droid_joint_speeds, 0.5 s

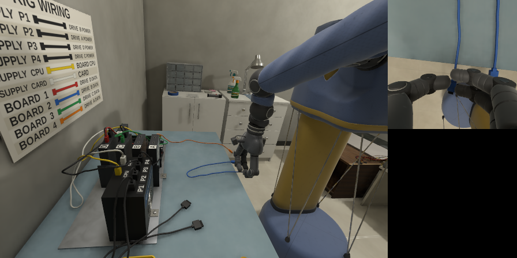R joints 103 22 117 136 57 -17 -67, 238 -634 803, 1 -5 -100, -100 -9 -1, 2, tips 0 -14 159, 15 6 158, -15 15 161. Torso joints 685. Base. Camera 787 -902 1231, -91 9 -41, 7 100 7

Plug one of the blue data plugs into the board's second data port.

[0.00, 0.00, 0.00, 0.00, 0.00, 0.00, 0.00, 0.84, 0.000, -0.020, 0.000, 0.000, 0.031, 0.003, 0.000, 0.019, 0.000, 0.000, 0.000, 0.000, 0.000]
